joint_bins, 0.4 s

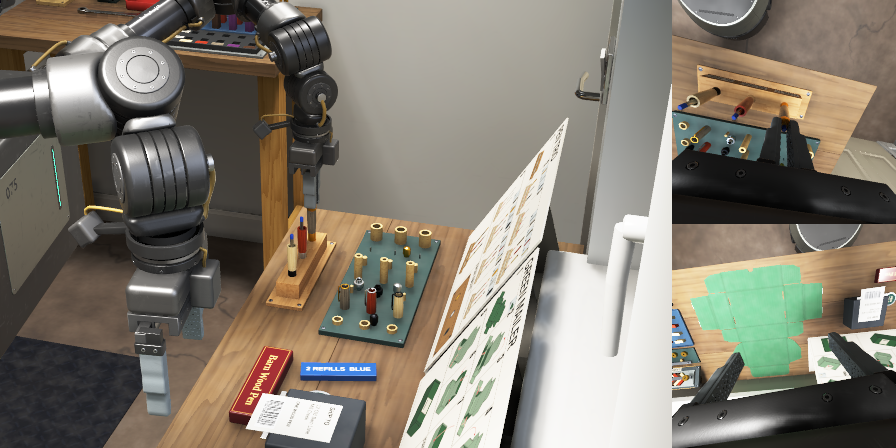R joints -20 147 30 92 -84 51 121, 457 -425 383, 0 0 -100, 0 100 0, 110. L joints 124 54 -127 117 -74 14 141, 453 396 120, 0 0 -100, 12 99 0, 9. Torso joints 671. Base. Camera 726 -1231 1022, -12 86 -50, 99 14 1

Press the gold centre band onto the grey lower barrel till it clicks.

128 128 128 128 128 128 128 255 126 128 128 128 129 127 128 0 128 128 128 128
